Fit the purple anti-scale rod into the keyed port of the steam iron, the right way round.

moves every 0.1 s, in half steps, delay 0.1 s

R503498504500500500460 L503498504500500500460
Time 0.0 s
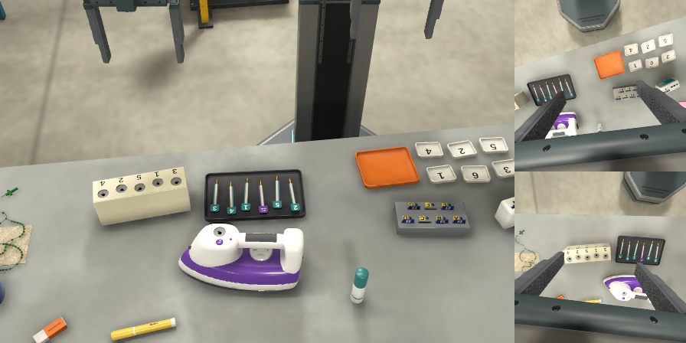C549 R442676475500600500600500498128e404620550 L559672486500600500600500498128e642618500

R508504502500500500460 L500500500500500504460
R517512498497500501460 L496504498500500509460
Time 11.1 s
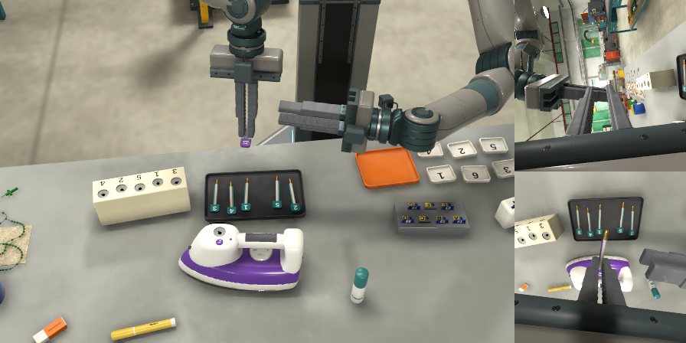C549 R490709459497597474599500486007e423626523 L504702466402500519500600500022e631714513

R498470504 L478498507e482496495
Le489498499
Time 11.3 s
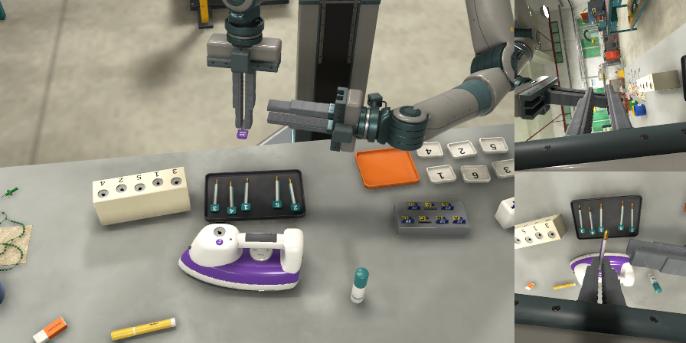C549 R489704459496597475599499483007e422624524 L500702467402500518500600500022e629714512

hold
hold
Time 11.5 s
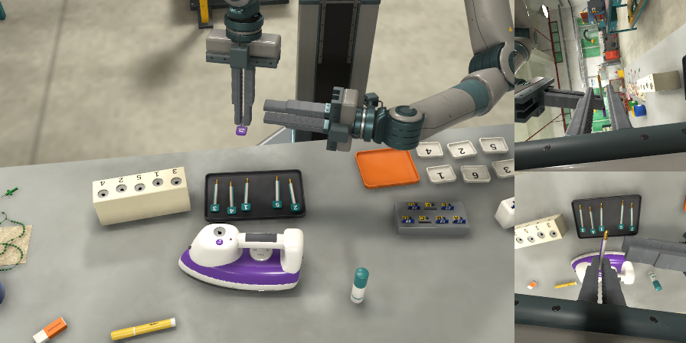C549 R488702459496597475599499483007e422623525 L499702467402500518500600500022e628714511

hold
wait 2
R504498502
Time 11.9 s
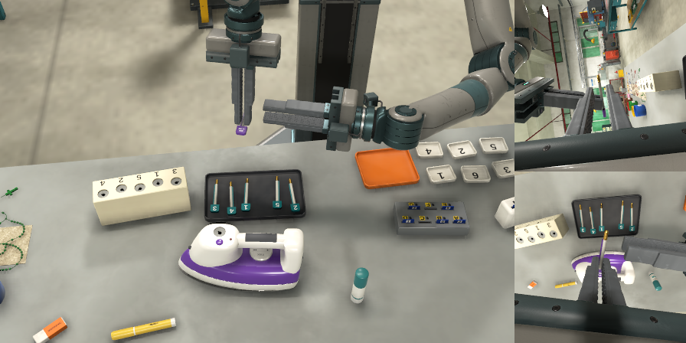C549 R488702459496597475599499483007e422623525 L498702467402500518500600500022e628714512

L505496503
hold
hold
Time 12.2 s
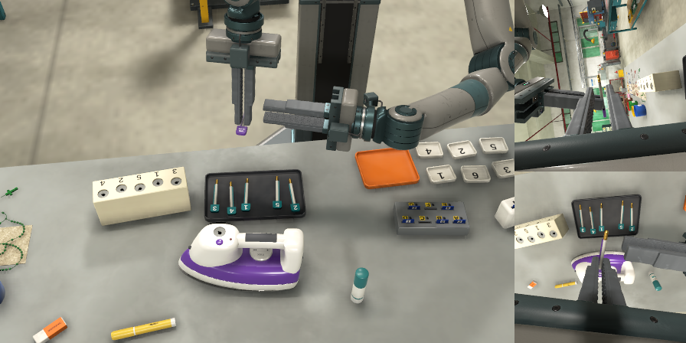C549 R489702459496597475599499483007e422623525 L499702467402500518500600500022e628714512

hold
hold
L489498503
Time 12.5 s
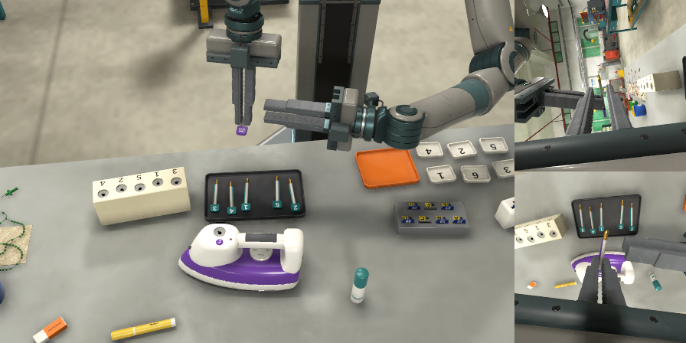C549 R489702459496597475599499483007e422623524 L499702467402500518500600500022e628713512

L477498506499498497500
L461498509
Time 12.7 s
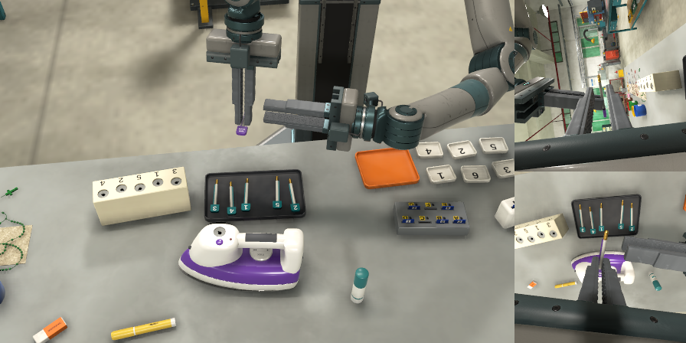C549 R489702459496597475599499483007e422623524 L498702467402500518500600500022e628713512

L454498509
L454500509
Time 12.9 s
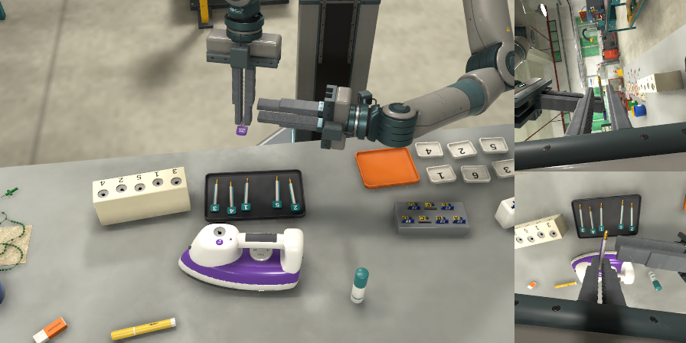C549 R489702459496597475599499483007e422623524 L495702468402501518501600500022e626713511

L462500507
L477498506
